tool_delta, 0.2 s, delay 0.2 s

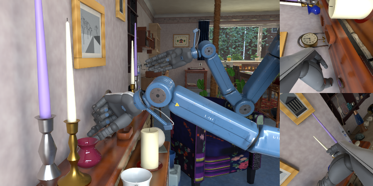R 94 22 1274, -78 28 -55, -55 11 83, 136, tips 21 -15 175, 30 148 177, 6 149 178, -18 150 173, -40 147 146. L -155 261 773, -77 58 -27, 33 1 -94, 25, tips 21 -34 177, 21 -99 178, 9 -62 105, -14 -57 94, -30 -55 85. Camera 315, 0 15 99, 100 0 0

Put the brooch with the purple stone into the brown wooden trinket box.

R500500500500500500500 L500516510465495476499t500500500i500501500m500500500r500500500l500500500
